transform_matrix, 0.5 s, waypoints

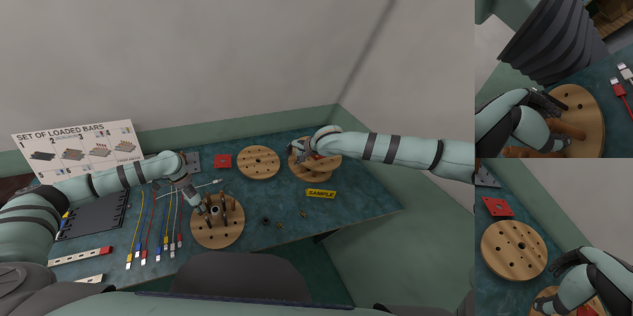R 509 -199 172, 0 0 -100, 94 34 0, 42, tips 13 12 105, 20 66 105, 6 67 106. L 319 170 83, 2 -1 -100, 66 75 1, 27, tips 12 -20 105, 20 -59 105, 5 -59 105. Base. Head 3 49. Camera 80 4 662, 65 3 -76, 5 -100 0
right matrix: -0.337 0.942 -0.001 0.509 0.942 0.337 -0.002 -0.199 -0.001 -0.002 -1.000 0.172; gripper: 0.042; thumb: 0.013 0.012 0.105; index: 0.020 0.066 0.105; middle: 0.006 0.067 0.106
left matrix: -0.754 0.656 0.025 0.319 0.656 0.754 -0.014 0.170 -0.028 0.006 -1.000 0.083; gripper: 0.027; thumb: 0.012 -0.020 0.105; index: 0.020 -0.059 0.105; middle: 0.005 -0.059 0.105
base: 0.000 0.000 0.000
head: 0.052 0.848

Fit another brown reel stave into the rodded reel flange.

right matrix: -0.337 0.942 -0.002 0.509 0.942 0.337 -0.003 -0.199 -0.002 -0.002 -1.000 0.172; gripper: 0.043; thumb: 0.013 0.011 0.105; index: 0.020 0.067 0.105
left matrix: -0.765 0.643 0.026 0.322 0.643 0.766 -0.013 0.173 -0.029 0.007 -1.000 0.152; thumb: 0.013 -0.019 0.105
